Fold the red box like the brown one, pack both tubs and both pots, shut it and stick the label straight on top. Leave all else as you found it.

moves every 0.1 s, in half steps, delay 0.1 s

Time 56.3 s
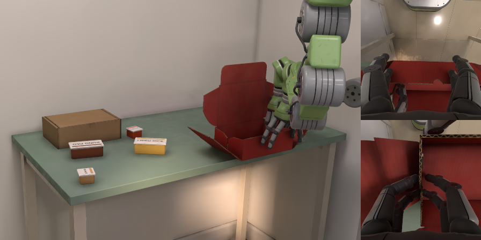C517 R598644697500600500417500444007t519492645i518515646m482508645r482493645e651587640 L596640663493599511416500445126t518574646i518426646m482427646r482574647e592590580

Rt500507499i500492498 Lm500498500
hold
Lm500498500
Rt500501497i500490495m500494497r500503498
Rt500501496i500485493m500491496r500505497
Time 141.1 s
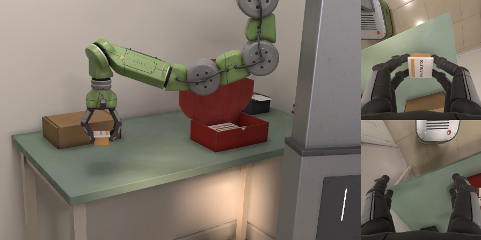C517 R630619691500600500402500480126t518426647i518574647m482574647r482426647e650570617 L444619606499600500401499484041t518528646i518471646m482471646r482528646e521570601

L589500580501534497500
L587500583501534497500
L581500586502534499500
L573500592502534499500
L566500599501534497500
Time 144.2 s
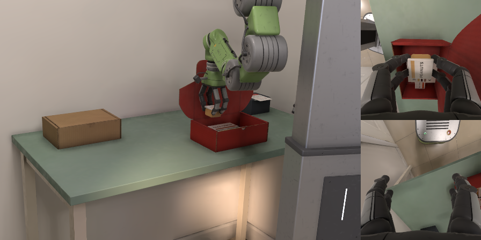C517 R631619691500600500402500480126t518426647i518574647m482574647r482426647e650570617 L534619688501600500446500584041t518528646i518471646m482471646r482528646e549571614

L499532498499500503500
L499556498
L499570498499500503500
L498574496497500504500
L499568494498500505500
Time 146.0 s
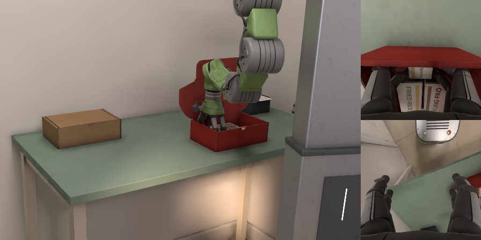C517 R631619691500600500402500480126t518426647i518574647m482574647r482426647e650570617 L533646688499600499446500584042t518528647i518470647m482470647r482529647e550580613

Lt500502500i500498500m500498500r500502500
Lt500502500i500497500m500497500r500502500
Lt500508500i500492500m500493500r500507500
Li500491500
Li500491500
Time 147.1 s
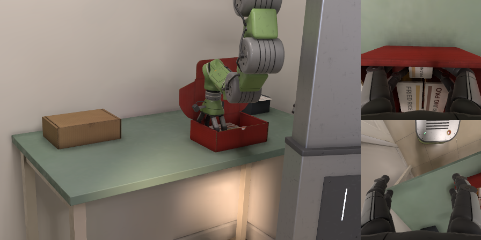C517 R631619691500600500402500480126t518426647i518574647m482574647r482426647e650570617 L533646688499600499446500584062t518538647i518460647m482462647r482538647e550580613

hold
L500490500
L500480500
L502462499
L503442496
L502420499
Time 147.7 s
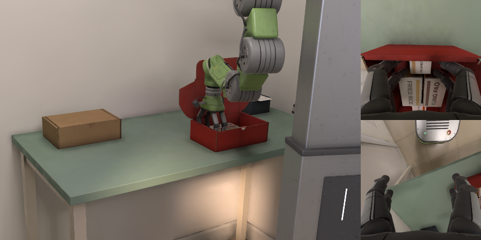C517 R631619691500600500402500480126t518426647i518574647m482574647r482426647e650570617 L533641688499600499446500584061t518538647i518461647m482462647r482538647e550579613

L503404501501500497500
L503408501
L502428499
L499456498
L499480498
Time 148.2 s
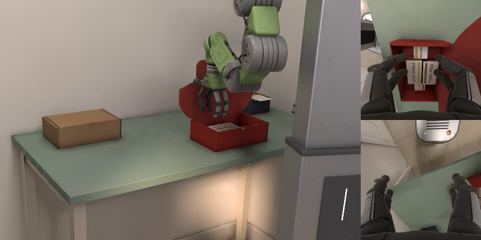C517 R631619691500600500402500480126t518426647i518574647m482574647r482426647e650570617 L534621688500600500446500584061t518538647i518461647m482462647r482538647e550572614

hold
hold
L503498494502488499500t500497500i500503500m500503500r500497500
L509498486502472499500t500492500i500508500m500508500r500492500
L513500477500454500500t500488500i500512500m500511500r500489500
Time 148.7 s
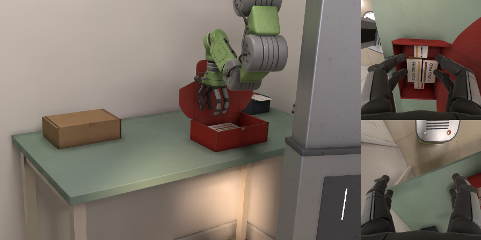C517 R631619691500600500402500480126t518426647i518574647m482574647r482426647e650570617 L534619688500600500442500581058t518537647i518463647m482463647r482537647e549571614

L515500472498440501500t500497499i500505499m500505499r500495499
L518498470500434500500t500499500i500501500m500501500r500499500
L518498470500432500500t500497500i500503500m500503500r500497500
L517500468500430500500t500494499i500506499m500506499r500494499
L517500468500430500500t500499500i500502500m500502500r500498500e505496470
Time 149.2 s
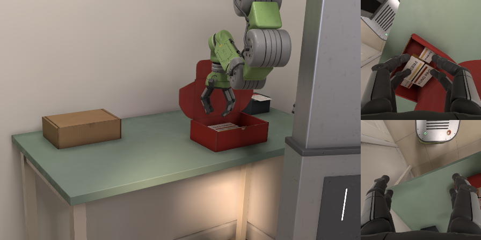C517 R631619691500600500402500480126t518426647i518574647m482574647r482426647e650570617 L538619681500600500408500540041t518528647i518471646m482471647r482529646e551568606

L517500468500432500500t500499500i500502500m500502500r500498500e506502472
L516500471500434500500t500495499i500506499m500507499r500494499e505504475
L513498477499446498500t500499500i500502500m500502500r500498500e503506480
L509500482499462498500i500499501m500499501r500501501e502504487
L506500490500480500500i500497501m500496501r500503501e501500493
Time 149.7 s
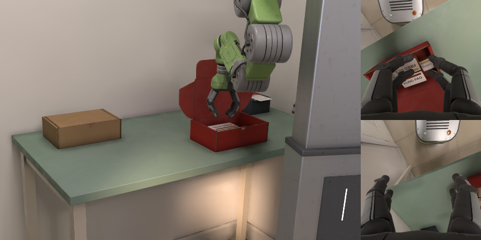C517 R631619691500600500402500480126t518426647i518574647m482574647r482426647e650571617 L542619674500600500401500486032t518524646i518476646m482477646r482523646e553568599

Le501498497
hold
hold
B499499504
B496494516
B492487533
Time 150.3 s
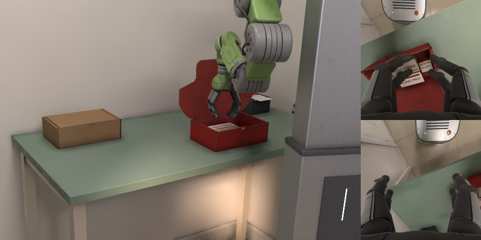C517 R630619691500600500402500480126t518426647i518574647m482574647r482426647e650571617 L542619674500600500402500480036t518526646i518474647m482474647r482526647e553568598

B489480550
B487476562
L507496496 B485473569
B484472571
B485474567
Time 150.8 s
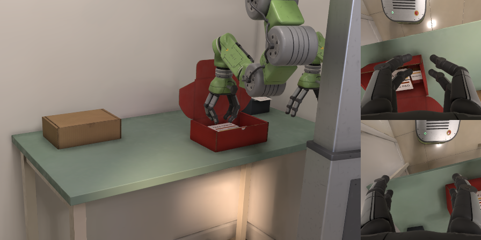C517 R623619690500600500407500463126t518426647i518574647m482574647r482426647e655571622 L539619658499600500407500463036t518526646i518474647m482474647r482526647e563568585

B487477558
B490483545
B494489528
hold
hold
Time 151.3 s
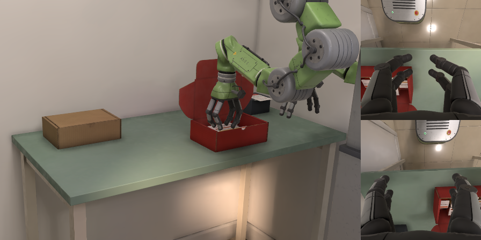C517 R616619689499600500416500446126t518426647i518574647m482574647r482426647e659571627 L540619641499600500416499446036t518526646i518474647m482474647r482526647e576568574

hold
hold
hold
hold
hold
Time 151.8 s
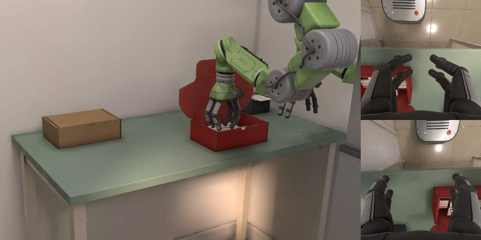C517 R615619689500600500416500446126t518426647i518574647m482574647r482426647e659571627 L538619641500600500416500446036t518526646i518474647m482474647r482526647e576568574

hold
hold
hold
R492488511500486500500t500504500i500496500m500496500r500504500 L492488511500514500500
R482474525499470503500t500510500i500491500m500490500r500510500 L482474525501530497500e482504534
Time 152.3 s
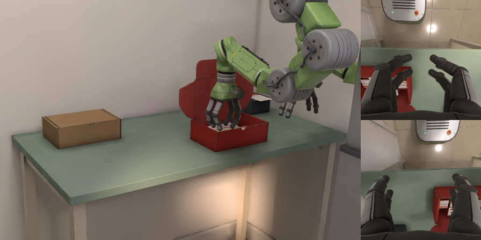C517 R615619689500600500416500446126t518426647i518574647m482574647r482426647e659571627 L539619641499600500416500446036t518526646i518474647m482474647r482526647e576568574

R469456544499448503500t500511500i500489500m500489500r500511500 L467454545503552496500e466504556
R458444558497434504500t500510499i500490499m500489499r500511499e456474566 L456444559503568496500e457492572
R451436566498424505500t500507499i500490499m500490499r500510499e450474576 L451436566504576498500
R450436569498424505500t500506500i500490500m500489500r500511500e451470578 L452436568504578498500e471484544
R452434568501422506500t500505500i500489500m500488500r500512500 L452434568505578497500
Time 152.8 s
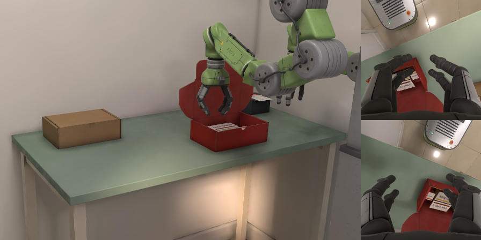C517 R607608700497600498449497414103t518440647i518559647m482559647r482442647e650565640 L531608653502600501400503491036t518526646i518474647m482474647r482526647e567566588

R453438565501424506500t500506500i500488500m500487500r500513500 L451438566504574495500
R449446567502430508500t500507500i500489500m500488500r500512500 L451446571505568497500
R442456571502438508500t500508500i500488500m500488500r500512500 L452458577508562498500
R440468575502446508500t500509500i500488500m500488500r500512500 L452466584508554498500
R437476578502450508500t500509500i500488500m500488500r500512500 L452474589508550498500
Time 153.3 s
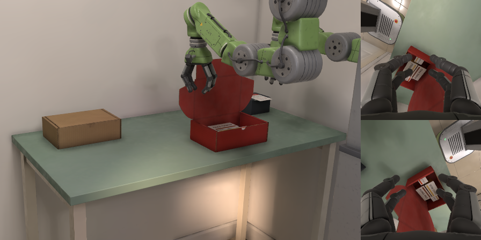C517 R593594718494600495510495401077t518450647i518543647m482541647r482459647e638552660 L518594671507600503415505552036t518526646i518474647m482474647r482526647e553557608

R436488576504452507500t500509500i500488500m500489500r500511500 L453486588507548501500
R441498572504454507500t500510500i500495500m500495500r500505500 L459498580507544501500
R452508555505464504500t500512500i500494500m500495500r500505500 L470508563507534501500
R468512537505476504500t500512500 L482510543505522502500
R483510516504486503500t500503499i500491498m500492498r500508498e484508522 L494508519504510503500
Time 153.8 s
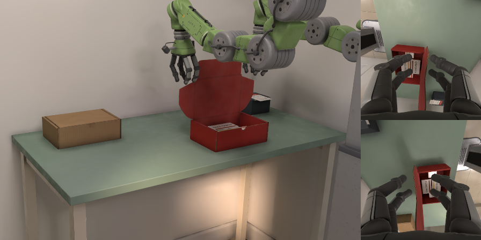C517 R577592738492599492549497413048t518465647i518529647m482528647r482472647e625542678 L506592693511599503443504582036t518526646i518474647m482474647r482526647e541551628

Rt500513496i500477493m500478493r500522493
R503500496t500502500i500497500m500498500r500502500
Rt500511498i500490497m500490497r500510497
Rt500497502i500512503m500512503r500488503
Ri500510502
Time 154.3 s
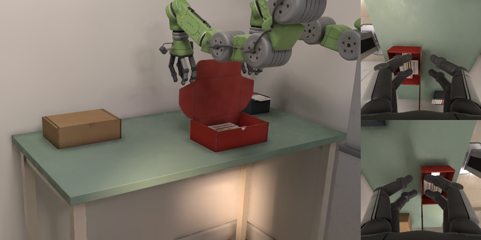C517 R575593740492599493554499416023t518477645i518516645m482516644r482484644e623543681 L505593695510599504446502584036t518526646i518474647m482474647r482526647e540551630

Rr500489503
R501500497m500505501
hold
L503498496e505460493
Le505458493
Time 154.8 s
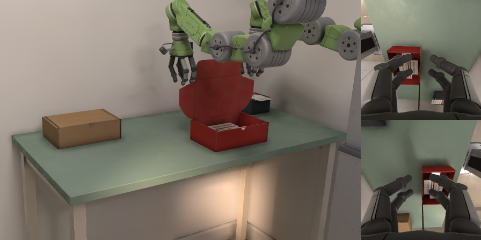C517 R575593740492599493554499416035t518474647i518526646m482526646r482474647e623543680 L505593696510599504446502584036t518526646i518474647m482474647r482526647e540552630

Le505458493
R502500499
hold
R501504497t500505500i500495500m500496500r500505500 L504506498t500496500i500505500m500506500r500495500
R500514496 L504516498
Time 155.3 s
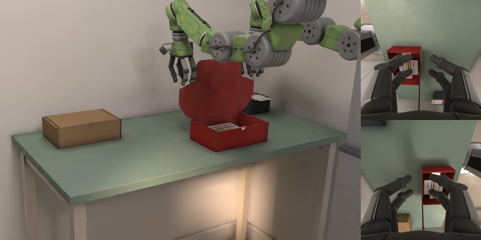C517 R575594740492599493554499416035t518474647i518526646m482526646r482474647e623543681 L505593696510599504446502584036t518526646i518474647m482474647r482526647e540552630

R499532494t500505500m500496500r500505500 L505532497t500496500i500505500r500495500
R499546494t500505500i500495500m500496500r500505500 L505544497501500502500t500496501i500505500m500506500r500495500
R499546494t500505500i500495500m500496500r500505500 L506546499t500496500i500505500m500506500r500495500
R500532496t500505500i500495500m500496500r500505500 L506534499t500495500i500505500m500506500r500495500
R501516497t500505500i500495500m500496500r500505500 L504518498t500495500i500505500m500506500r500495500
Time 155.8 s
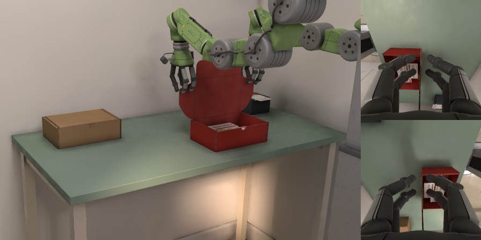C517 R574603739492599493554499416019t518483647i518518647m482520646r482482647e623548680 L506603696509599504446501584021t518519647i518482647m482483647r482518647e541557629

R503506496t500505500i500495500m500496500r500505500 L503506496t500495500i500505500m500506500r500495500
Rt500505500i500495500m500496500r500505500 Lt500495500i500505500m500506500r500495500
Rt500505500i500495500m500496500r500505500 Lt500495500i500505500m500506500r500495500
Rt500505500i500495500m500496500r500505500 Lt500495500i500505500m500506500r500495500
Rt500505500i500495500m500496500r500506500 Lt500495500i500505500m500506500r500495500
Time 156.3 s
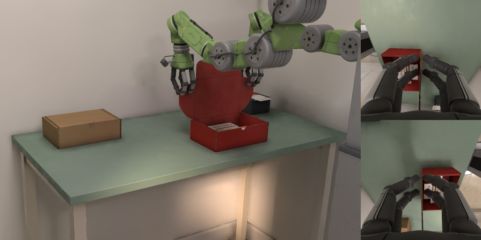C517 R574604739492599493554499416005t518491647i518511647m482514646r482489647e623549680 L506605696509599504446501584006t518511647i518489647m482491647r482511647e541558629

R503498496500510500500t500505500i500495500m500496500r500506500 L504498495500490500500t500495500i500505500m500502499r500495500
R505498488500526500500t501500500i500499500m500496501r500505500 L509498491500474500500t500499500m500503499r500497500
R508498480500544500500t500499499i500500499m500496500 L515500485500456500500t500490495i500514493m500518491r500485493
R510500472502560499500t500507497i500491496m500494497r500508496 L521498480500438500500t500480488i500528482m500533480r500472482
R508500469502572499500t500519491i500477488m500480489r500522488 L527498479500428500500t500472482i500535474m500541470r500464474
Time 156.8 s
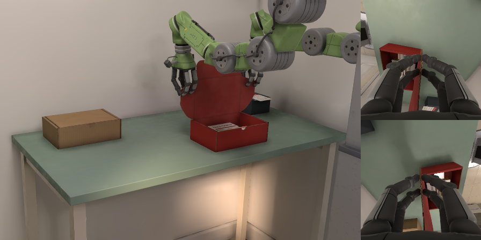C517 R575604737491599496534499406002t519491647i518509647m482510647r482494648e624552677 L508605694508600506429501571000t518508647i518494646m482492647r482506647e543560627

R505498466500576500500t500528484i500466478m500468479r500534477 L529496482498424501500t500473483i500533476r500466475
R499498464500576500500t500529482i500463475m500464476r500536474 L530496489498422501500r500466476
R495498464500576500500 L532496492500422500500t500474484
R489498467498576501500 L534496496501424502500i500533477m500539472
R485498467498576501500 L533496498501424502500
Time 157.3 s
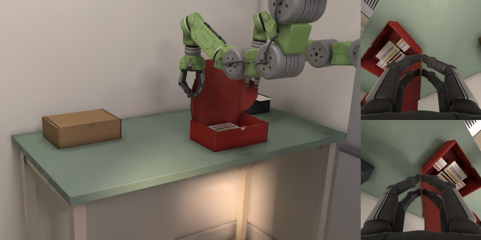C517 R575604730491600503468500405000t519494646i518506646m482508646r482496646e627561669 L515605691502600509401501511000t518507646i518495645m482494647r482506646e550563620

R481498469500576500500 L533496503500422500500
R480498470501576502500e491508491 L532498506503422501500e521502500
R482500471505572504500e497518477 L534500505506426503500
R485504467510568511500 L535502502512432505500
R496514459521554518500 L538514487526446511500
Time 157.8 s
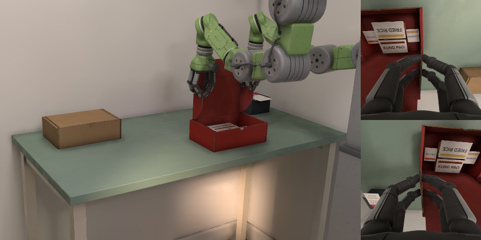C517 R572605723494599510417501445000t519494646i518506646m482508646r482496646e626565664 L522605691493599510415500448000t518507646i518495645m482494647r482506646e556564617

R513528448537534528500 L541528467542466521500
R529544439550512535500 L543542448554486530500
R536556440558500537500 L539554441558500537500
R534566448562492537500 L532562445558506542500
R530572459565490534500 L523568454555510545500
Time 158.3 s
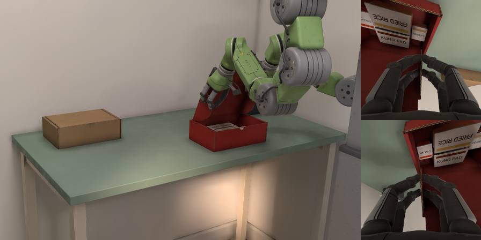C517 R576613711473584548408493461000t519494646i518506646m482508646r482496646e645586639 L531614682468583545426508433000t518507646i518495645m482494647r482506646e571582589

R524568469559490530500 L516564462549510542500
R517556477546492523500 L513552473540508533500
R510540484529494516500 L510534484527506522500
R504520491515496508500 L505514493513504511500
hold
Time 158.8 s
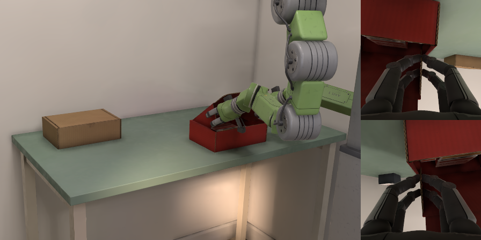C517 R581625706455552573413491452000t518494646i518506646m482508646r482496646e672593619 L534626676453552571420509441000t518507646i518495645m482494646r482506646e580590557

hold
Rt500521488i500471482m500473483r500527482
Rt500508497i500489496m500490496r500510496
R501502497502498499500t500499500i500500501m500501500r500499500
R503502496t500499500i500501500m500501500
R505500493501498497500t500499499i500502499m500502499r500499499
R509494486t500499499i500502499r500499499
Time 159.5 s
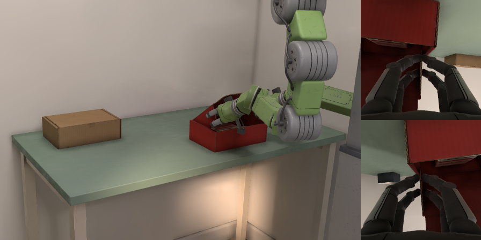C517 R581625706455551573413492451000t518492647i518508647m482510646r482493647e674593618 L534626676453552571420508441000t518507646i518495645m482494647r482506646e580590556

R520478469t500495499i500506500m500505500r500494499
R533468460499500498500t500488500i500511501m500511501r500486500
R556470477500502491500t500482499i500516501m500516501r500479499
R571476506499504480500t500482499i500518500m500519500r500480500
R578476529493506470500t500489500i500513500m500513500r500487500 L502502499
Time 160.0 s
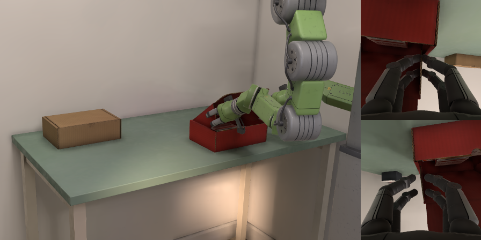C517 R588620700456553573413495451023t518479647i518518647m482520646r482481646e681590614 L534626676453552571420508441000t518507646i518495645m482494647r482506646e580590556

R571466537485504463500m500506500
R549448529472502460500e435480527 Li500532478r500465475e499502498
R523430517459502461500
R500418504448502462500
R477412492446500465500
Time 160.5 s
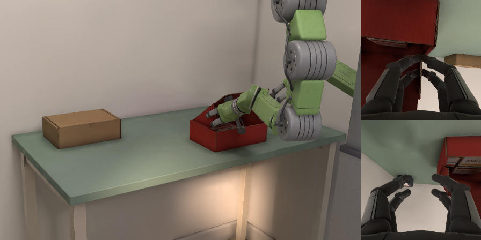C517 R603610706477575562413513452046t518468647i518531647m482532646r482469646e671586617 L534626676453552571420508441000t518507646i518495645m482494647r482506646e580590556

R452420473451500476500
R428444457460500489500
R416470447470500498500e444444539 Le500502500
R411486443477498503500
R411498443480498506500
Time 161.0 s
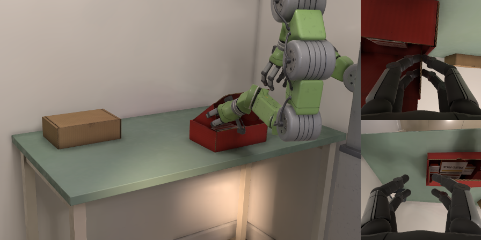C517 R590595697492595529415509447045t518468647i518530646m482532646r482469646e648573636 L534626676453552571420508441000t518507646i518495645m482494647r482506646e580590556

R412506445485498506500
R423514448488500502500
R441522452488500499500
R463524460493500499500
R489522470
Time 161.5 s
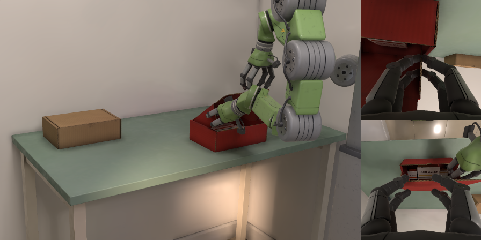C517 R570597683491598516416501446046t518468647i518531647m482532646r482469646e637570640 L534626676453552571420508441000t518507646i518495645m482494647r482506646e580590556

R504514482
hold
R504502498
hold
hold
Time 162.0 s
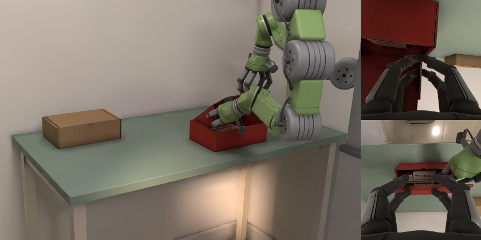C517 R569600679490598515416500446046t518468647i518531647m482531646r482469646e637572638 L534626676453552571420508441000t518507646i518495645m482494647r482506646e580590556

Rr500500501
Rm500499501 Lt500486493i500517491m500521489r500480490
Lt500499500i500501500m500501500r500499500
L502496499t500501500i500499500m500499500r500501500
L501496497499502503500t500502500i500499500m500499500r500501500
L503494494t500501499i500499499m500499499r500501499
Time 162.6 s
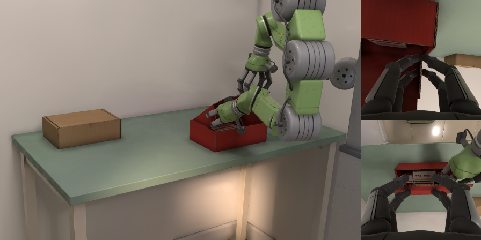C517 R568600679490598515416500446046t518468647i518531647m482531647r482469647e637572638 L534626676453552572420508441001t518510647i518493646m482492648r482508647e580590556

L508492489t500501499i500498499m500498499r500502499
Rm500500499 L516484474t500508499i500491500m500490499r500509499
L523472454500496500500t500515500i500485501m500485500r500516500
R504500498 L512468442494496501500t500522499i500481501m500482500r500519500
Rr500500499 L481474438485494506500t500515500i500483501m500485500r500515501
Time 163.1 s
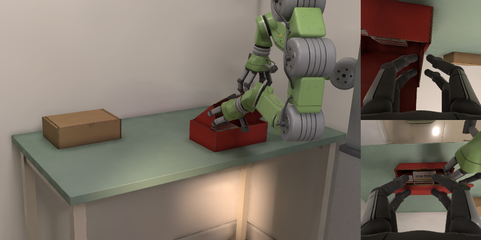C517 R569601679490598515416500446046t518468647i518531647m482531646r482469647e637572638 L537622669452552571420507441023t518522646i518483646m482481647r482519646e580588550

R504504495497500499500 L449482441477496508500t500506500
R508510494497498499500 L430486453470496507500
R512522489496498497500 L424486481461498495500
R517538480494500497500 L427480520452502478500
R518552475493500495500m500500501 L434478555447504464500
